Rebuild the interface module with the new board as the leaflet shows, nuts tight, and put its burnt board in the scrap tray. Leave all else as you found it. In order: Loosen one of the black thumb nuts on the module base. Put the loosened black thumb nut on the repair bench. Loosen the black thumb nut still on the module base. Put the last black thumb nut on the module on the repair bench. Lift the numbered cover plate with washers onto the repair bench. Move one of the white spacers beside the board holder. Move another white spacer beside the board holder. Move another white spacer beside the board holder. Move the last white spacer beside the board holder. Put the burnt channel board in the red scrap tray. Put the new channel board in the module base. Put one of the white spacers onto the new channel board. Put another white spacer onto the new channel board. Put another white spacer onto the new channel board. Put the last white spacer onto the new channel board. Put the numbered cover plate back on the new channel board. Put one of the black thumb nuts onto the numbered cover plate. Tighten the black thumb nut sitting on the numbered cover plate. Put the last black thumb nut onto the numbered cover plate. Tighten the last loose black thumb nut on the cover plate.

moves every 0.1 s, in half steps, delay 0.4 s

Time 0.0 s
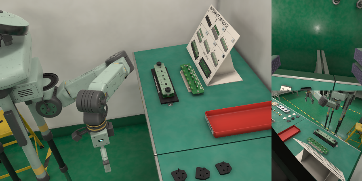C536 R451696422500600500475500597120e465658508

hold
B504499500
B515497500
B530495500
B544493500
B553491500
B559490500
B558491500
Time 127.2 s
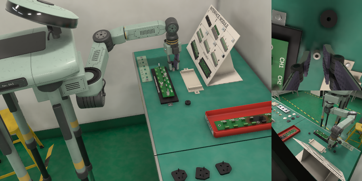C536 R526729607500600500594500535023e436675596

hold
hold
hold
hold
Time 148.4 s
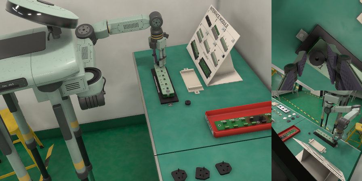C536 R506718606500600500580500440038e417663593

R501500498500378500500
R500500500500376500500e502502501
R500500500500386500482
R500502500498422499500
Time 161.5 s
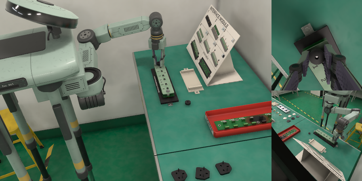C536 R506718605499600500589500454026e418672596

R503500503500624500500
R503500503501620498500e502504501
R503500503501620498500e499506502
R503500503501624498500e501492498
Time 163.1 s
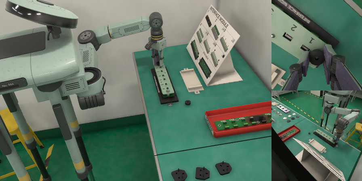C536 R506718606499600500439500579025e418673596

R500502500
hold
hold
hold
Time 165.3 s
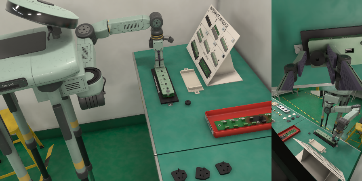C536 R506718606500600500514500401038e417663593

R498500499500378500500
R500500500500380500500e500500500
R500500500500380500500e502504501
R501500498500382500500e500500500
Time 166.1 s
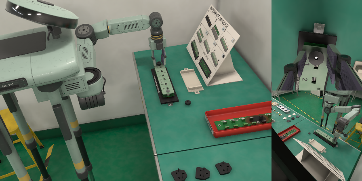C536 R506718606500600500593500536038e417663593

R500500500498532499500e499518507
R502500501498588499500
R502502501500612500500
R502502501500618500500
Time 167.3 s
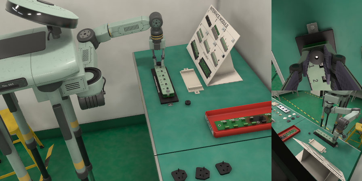C536 R506718605500600500598500480025e417671595

R503500503500622497500e500498500
R503500503498624499500e497490497
R500502503500624500490
R503502500501622498490e503510503
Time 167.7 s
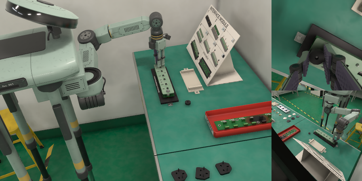C536 R506718606499600500548500412025e418673596

R502500501501622498490e498494499
R500500503500620500500
R500500506500622500490e503510503
R502500501500620500490e500490497
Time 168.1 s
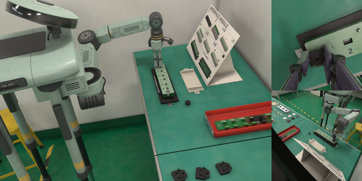C536 R506718606500600500464500407026e418674596

R502500504501618498494
R503500503501618498500
R502500501501620498500e496498499
R502500501501622498490e500488497
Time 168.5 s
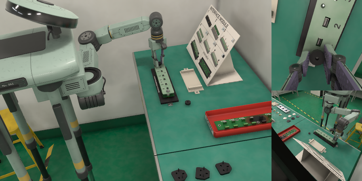C536 R506718605500600499405499469026e418674596

R503500503501618498500
R502500501501614498500
R502500501501572498500
R503500503500528500500
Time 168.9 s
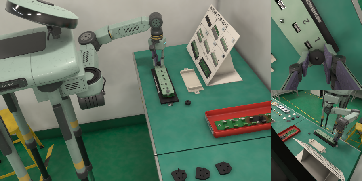C536 R506718605500600499415500552026e418674596

hold
hold
R504500501501502498513
hold
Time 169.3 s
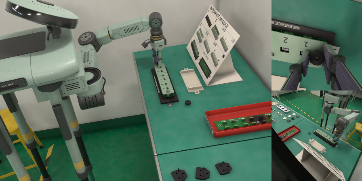C536 R506718605500600500470500595025e418676597

hold
hold
R500498500
R500486500
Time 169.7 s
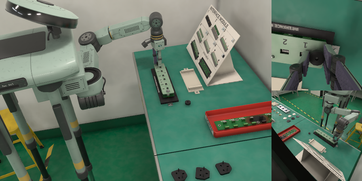C536 R506718606499600500473500596026e418676597

R501474496500494500500
R509466476500468500500
R519468453500436500500
R529480428500414500500e520454488
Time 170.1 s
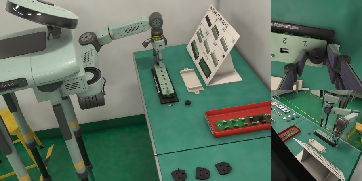C536 R506718606500600500473500596038e419676597

R535492412500400500500
R536498405500394500500
R536500405498392499500
R536500407498396499500
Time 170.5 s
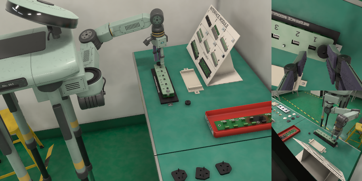C536 R508712601500600500451500587038e420671596

R536500407498398499500e545460480
R535500409498400499500e550476484
R535502409498398499500e559492489
R536502407498398499500e562500492
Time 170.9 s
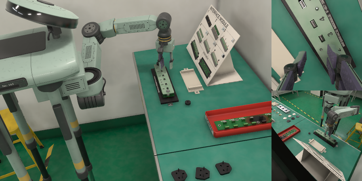C536 R516711581500600501405500530038e427660592

R535504409498398499500e567510491
R535512409500398500500e571514490
R535520412500398500500e574522489
R531534419498398499500e573538494
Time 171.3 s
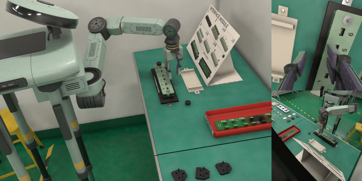C536 R524711561500600500410500456038e438654589

R528552427498398499500e571558497
R518556450498416499500e548548499
R511548475500442500500e524526499
R504530493500470500500
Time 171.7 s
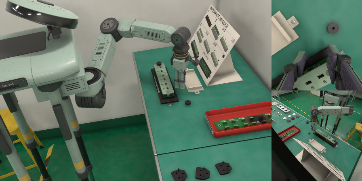C536 R532713542500600501464501407038e453657587

R501514498498488499500
hold
hold
R499500502
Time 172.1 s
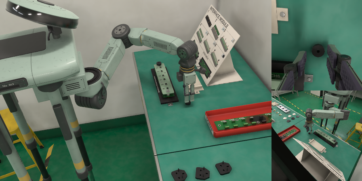C536 R536724531499600500524501403038e465665586

R500510500
R500522500
R500524497
R500518500500500500482
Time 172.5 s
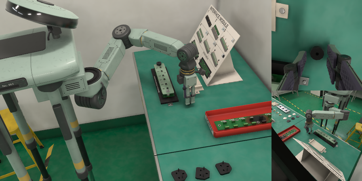C536 R536726531500600500529500404038e465666586

R500510500
hold
hold
hold
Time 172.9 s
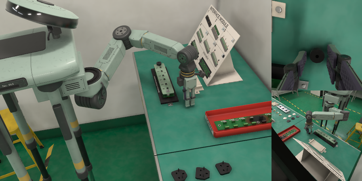C536 R536729530500600500529500404038e465668586

hold
hold
R500500500500500500490
R500496500500496500500
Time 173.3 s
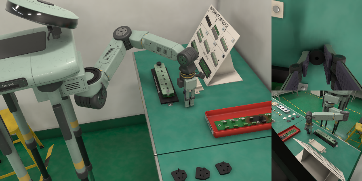C536 R536731530500600500529500404026e465668587

R499478502500476500500
R497458503500450500500e491474495
R492442506500426500500e488482498
R484438510500408500500e480482502
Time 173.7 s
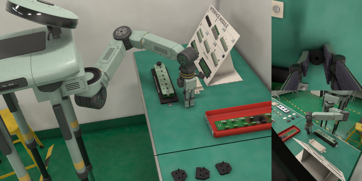C536 R536731530500600500529500404025e465668587

R470444517502400501500e472488508
R459452523502396501500e455478510
R450472528499398502500e446494517
R443488533499400502500e436498520
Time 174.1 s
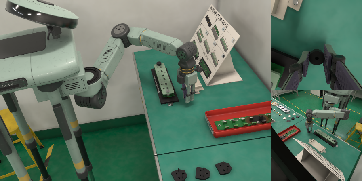C536 R535723531500600500559499420025e463664586

R442496535499400502500e426482514
R442500535499400502500e421468504
R455508525500422500500e438474500
R472516518502444501500
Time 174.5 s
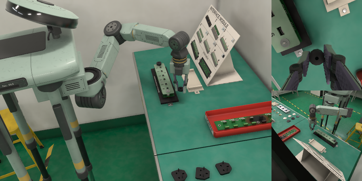C536 R527713536501600500599499483025e454661589

R487512510500470503500
R495506503
hold
hold
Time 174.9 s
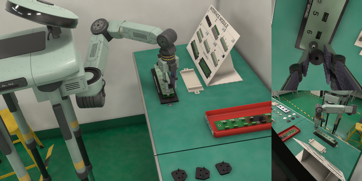C536 R515713543501600500587499549025e438657590

R501500498
R501502498
R500506500
R500510500
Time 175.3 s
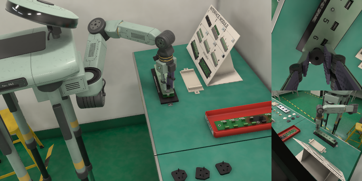C536 R514715544500600500580500560025e436656590

R500512500
R500514500500508500500
R500510500500548500500
R500504500498590499500
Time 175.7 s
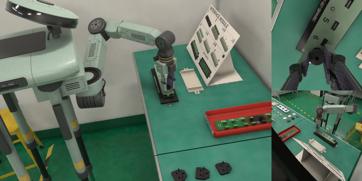C536 R514716544500600500580500560025e436656590

R500502500500610500500e515556520
R500502500500614500500
R500502500500618500500
R500502500500618500500
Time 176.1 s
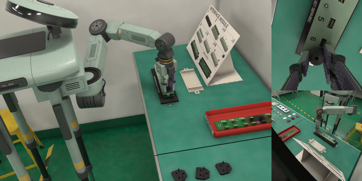C536 R514718544500600500592500539025e437658591

R500502500500616500500e507520504
R500502500500618500500e503512503
R502502501500616500500e501498498
R502502501500616500500
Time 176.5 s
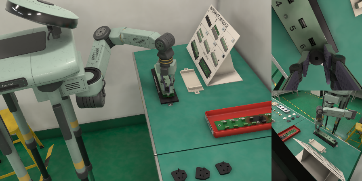C536 R514718544500600500590500457025e440669595

R502502501500614500500e498496499
R502502501500614500500
R502502501500614500500e498494499
R502502501500616500500e503500500
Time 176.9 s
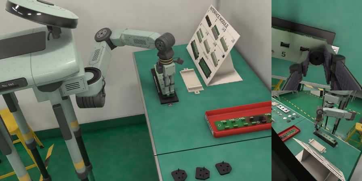C536 R514718544500600500526500403025e441672595

R502502501501616498500e500492497
R502502501501614498500e504502498
R502502501501616498500e500494497
R502502501501616498500e503504500
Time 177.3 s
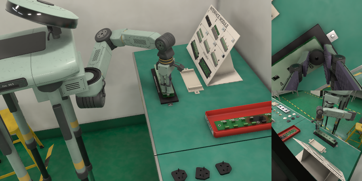C536 R514718544500600500444500417025e441673595

R503502500501614498500e498496499
R503502500501616498500e502504501
R503502500500616500500e497494500
R503502500500618500500
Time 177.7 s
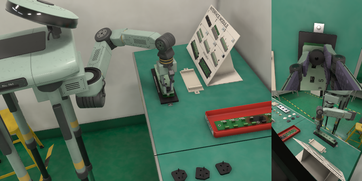C536 R514718544500600500401500487025e441672595

R500502500500614497500e497504500
R500502500498616499500e496504502
R501502498500616500500e497494500
R501502498500608500500e500498500
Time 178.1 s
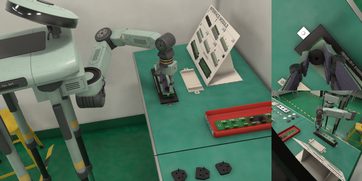C536 R514718544499600500426500567025e441672595

R501502498498570499500
hold
hold
hold
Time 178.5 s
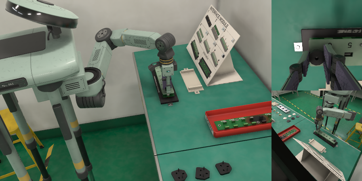C536 R514718544500600500501500600025e441672595

R501502498500500500513
hold
hold
hold
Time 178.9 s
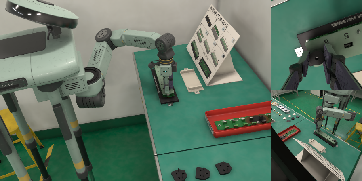C536 R514718544500600500521500598025e441673595

hold
hold
R500500500500472500500
R500500500500426500500
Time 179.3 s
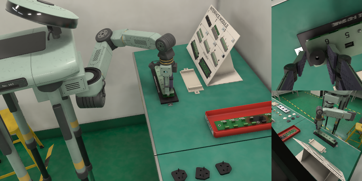C536 R514718543500600500522500598038e442673595

R500498500500394500500
R500498503500380500500e480448486
R502500501500380500500e485462490
R500500500500378500500e491480495
R500500500498382499500e499504502
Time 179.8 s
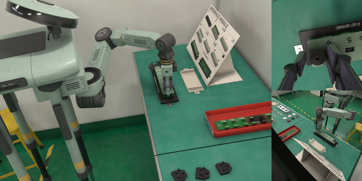C536 R514718543500600500497500600038e441670595

R499500502500378500500e497500500
R499500502500380500500e500504500
R500498500500378500500e500502500
R500500500500376500500e500500500
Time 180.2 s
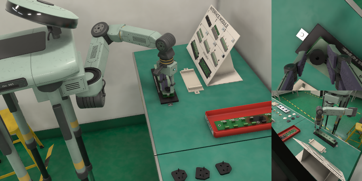C536 R514718543500600500421500561038e438662592

R500500500500380500500e502502501
R500500500500382500500e498496499
R500500500500378500500e498498499
R499500502500378500500e497492497
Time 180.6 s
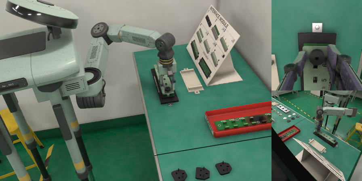C536 R514718544500600500403500475038e438663593

R500500500500378500500e499502502
R500500500500378500500e498496499
R500500500500382500500e500500500
R500498500500380500500e502502501
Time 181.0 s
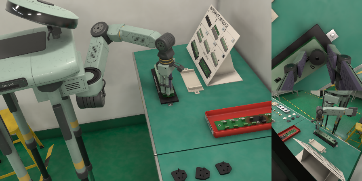C536 R514718544500600500459500409038e438662592

R500500500500380500500e500500500
R500500500500382500500e503508503
R498500499500380500500e498496499
R498500499500378500500e500500500
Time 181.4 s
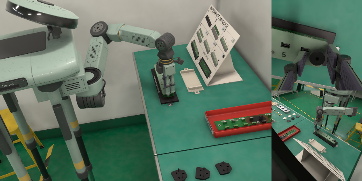C536 R514718544500600500546500411038e437662592

R500500500500380500500
R500500500500402500482e493472489
R500498500500440500500
R500500500500500500500
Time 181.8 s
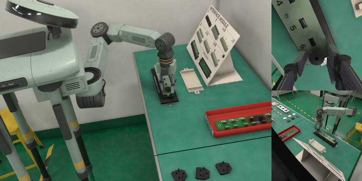C536 R514718544500600500598500480038e438662592

R500500500500564500500
R500500500500608500500
R500500500500620500500
R500500500500620500500e518558515
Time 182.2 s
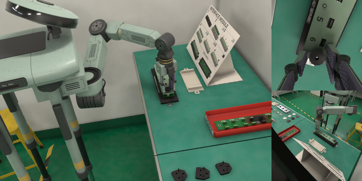C536 R514718544500600500588500547034e437658591

R500500500499620502490
R500500500499622502500e506520505
R499500502500622500500
R499500502500620500500e497498500
